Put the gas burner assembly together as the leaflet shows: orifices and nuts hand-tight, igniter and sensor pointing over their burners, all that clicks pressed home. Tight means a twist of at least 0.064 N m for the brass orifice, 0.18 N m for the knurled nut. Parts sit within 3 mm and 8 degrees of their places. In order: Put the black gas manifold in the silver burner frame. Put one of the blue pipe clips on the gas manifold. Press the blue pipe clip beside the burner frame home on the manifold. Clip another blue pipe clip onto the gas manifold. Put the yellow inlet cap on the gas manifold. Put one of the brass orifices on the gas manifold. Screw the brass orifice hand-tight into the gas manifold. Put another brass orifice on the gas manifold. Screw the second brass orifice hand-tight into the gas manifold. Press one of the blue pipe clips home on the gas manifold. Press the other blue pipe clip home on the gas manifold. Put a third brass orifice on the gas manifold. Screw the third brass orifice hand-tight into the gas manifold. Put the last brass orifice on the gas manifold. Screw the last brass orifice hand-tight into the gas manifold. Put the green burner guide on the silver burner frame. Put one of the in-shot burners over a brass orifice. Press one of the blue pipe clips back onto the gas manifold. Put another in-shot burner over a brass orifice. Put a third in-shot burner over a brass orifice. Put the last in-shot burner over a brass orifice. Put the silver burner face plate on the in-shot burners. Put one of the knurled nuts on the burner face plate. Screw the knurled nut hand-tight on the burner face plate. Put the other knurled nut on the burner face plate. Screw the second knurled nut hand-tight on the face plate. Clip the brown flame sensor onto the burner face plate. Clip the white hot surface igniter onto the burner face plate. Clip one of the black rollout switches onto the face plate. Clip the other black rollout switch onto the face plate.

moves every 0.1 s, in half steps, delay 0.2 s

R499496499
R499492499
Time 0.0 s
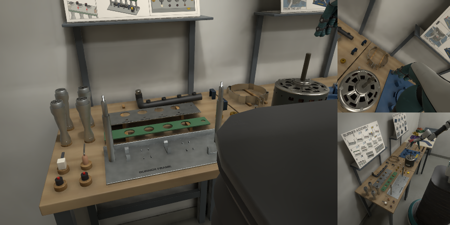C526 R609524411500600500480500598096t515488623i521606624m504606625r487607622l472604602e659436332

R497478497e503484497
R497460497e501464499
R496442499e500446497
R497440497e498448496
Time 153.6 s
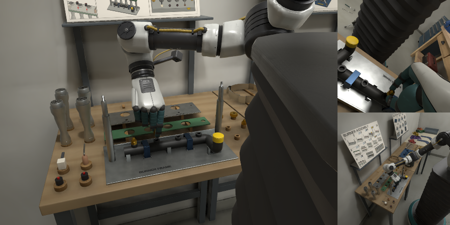C526 R490578384500600500527500404002t515535624i516559625m506545562r490542556l478541551e551517376

R500498497
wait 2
R501500499
R500502497
R499506499
R499506499
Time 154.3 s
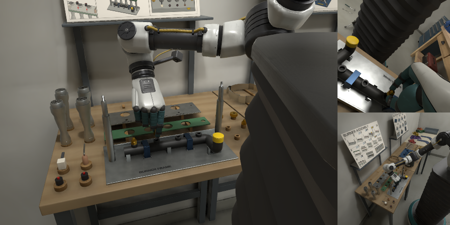C526 R490578384500600500527500404002t515535624i516559625m506545562r490542556l478541551e551517376

R499506499497500500500
R499506499
R499506499
R500504497
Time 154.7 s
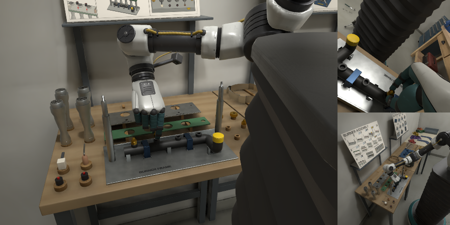C526 R490580384500600500526500404002t515535624i516559625m506545562r490542556l478541551e550517375

R500502497
R501502499
R501502499
hold
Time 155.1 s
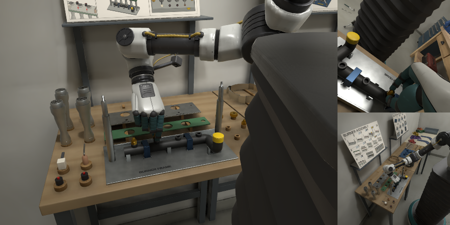C526 R490581384500600499527499404002t515535624i516559625m506545562r490542556l478541551e549518375

R500498497
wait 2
R501498496501508501500
R503498494501522501500t501510497r500501499
R501498496503556500500i501490496
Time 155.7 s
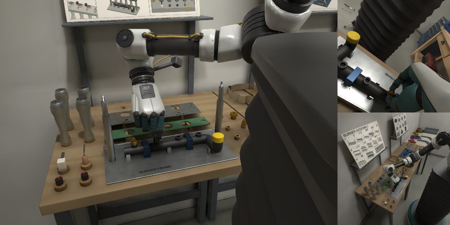C526 R490582384500600499527499404002t515535624i516559625m506545562r490542556l478541551e549518374

R501498496500590500500t501509498i501491497
R500498497500614500500i501493498
R501498499499618501500t501512497i501491497
R500498497499608501500
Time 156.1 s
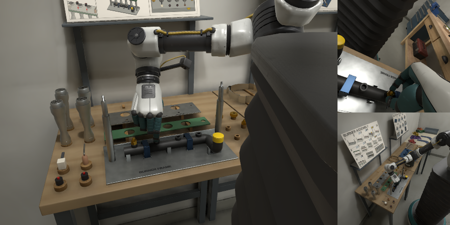C526 R490582384500600501494501400003t515534624i516558625m506545562r490543556l478541551e559514380

R500498497499598501500t502510497i501492497
R497498497501590501500t503507498i501494498m500500501
R497498497501584501500t503506498i501495498r500500501
R498498496501578501500t503507498i501494498m500500502l500500501
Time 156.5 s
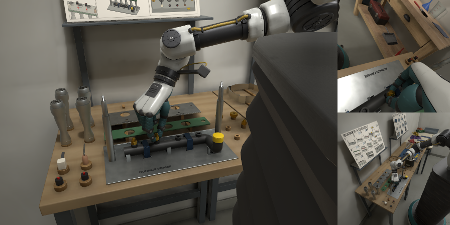C526 R490582384501600500435500424002t514534625i516558625m506545562r490543556l478541551e576503387

R498498496500576503500t502510497i501492497m500500501
R498498496500578503500t503512497i502490497
R497498497501580501500m500500499l500500499
R497498497500586500500t503512497r499500499
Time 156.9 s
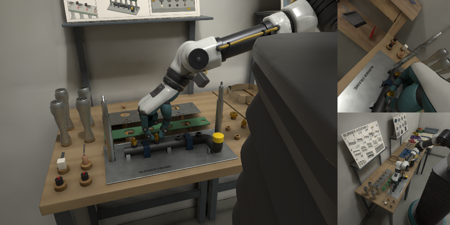C526 R490582384500600500403500475003t514534624i516559625m506545564r490543557l478541552e586504382

R497498497500598500500
R497498497501608499500t503510497i500491497
R497498497503616500500t503508497i500492497
R497498500503620500500t503507498i500493498
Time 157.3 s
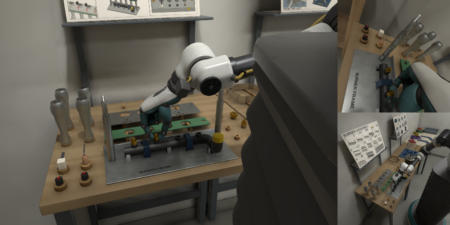C526 R490582384500600499405500531002t514535624i517559625m506545563r490543556l478541551e591515367

R499498499501620499500i501493498
R499498499501620499500t503510497i502490497
R499498499501620499500t503511497
R499498499501620499500
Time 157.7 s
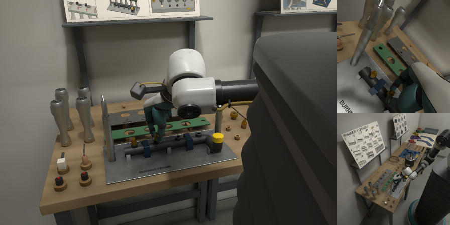C526 R490582384499600499454500589003t515534624i516559625m506545563r489543556l478541551e580530344

R499498499500620497500t502510497i501491497
R499498499500606497500t501507498i500494498
R499496499500566497500t500502500i500499500
Rt500499500i500502500
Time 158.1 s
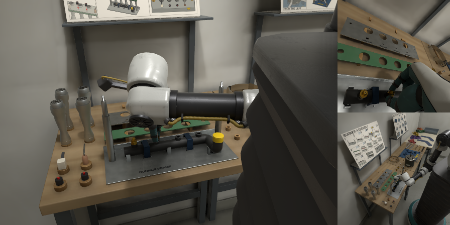C526 R490582384498600500531501595002t515534624i516558625m506545563r489543556l478541551e560535335

R499498499500504497500t501496500i500503500
R500498497i500503500
Ri500502500
Rm500498503r500500503l501499503
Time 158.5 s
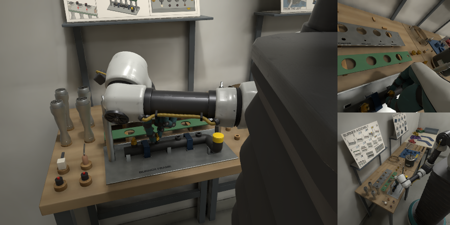C526 R490582385499600500556501583006t515532625i516561625m506545563r489543556l478541551e552535336

R499496499500498500500m500497505r500499504
R499496499500466500500i499501500m500499507r500498507l501498506
R501496499500422500500
R503498497500390500500m500500503r500501503l500500503
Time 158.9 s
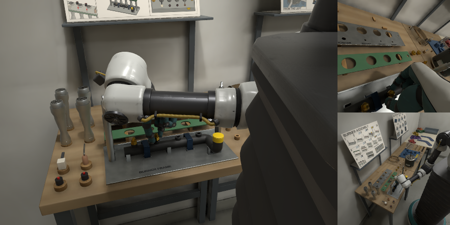C526 R490582384500600500556500583007t515530624i516563625m506543566r490542559l478541553e552535336

R501496499501380501500m500500502r500500502l500500502
R500496497501376501500m500500502
R499496499501374501500m500500502r500499502
R497498497500376503500l501500501
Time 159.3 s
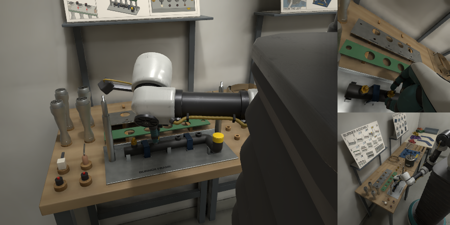C526 R490582384501600499498501600008t515530624i515564625m507542571r490542564l478539558e568534337

R497498497499376501500m500501502
R498496496499382501500
R498494496499388501500
R497496494499398501500
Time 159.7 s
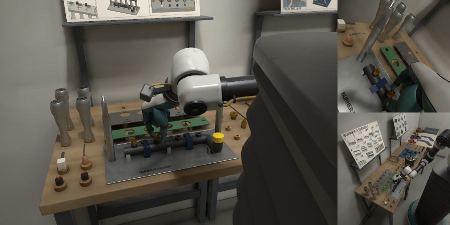C526 R490582384501600500425500566008t515530624i515564625m507542573r490541566l479539559e587524353

R496496496499410501500
R497496497499418501500
R499496499499422501500
R499498499497424500500
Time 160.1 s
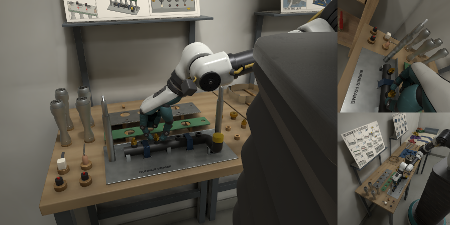C526 R490582384501600501400500503008t515530624i515564625m507543574r490541566l479539559e590510374

R499496499499422499500
R499496499499422499500
R497494497500414500500
R497494497497404500500
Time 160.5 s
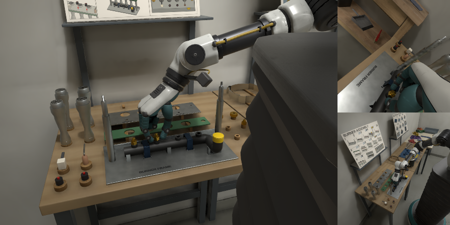C526 R490582384500600501411501454008t515530624i515564625m507543574r490541566l479539559e583502386

R498494496497394500500
R498496496499388499500
R498496496499382499500
R498496496500378497500
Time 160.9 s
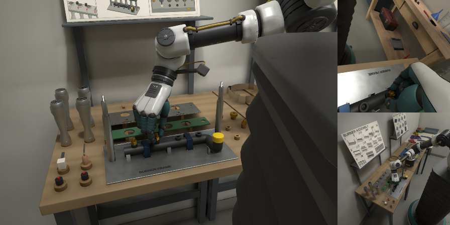C526 R490582384499600501455500411008t515530624i515564625m507543574r490541566l479539559e570507385

R498496496500398497500t500505500i501495500
R500496494500442497500
R501496499500502497500t500502500i500499500
R503498500501562499500t500505498i500498499m500500499r500500499l500500499
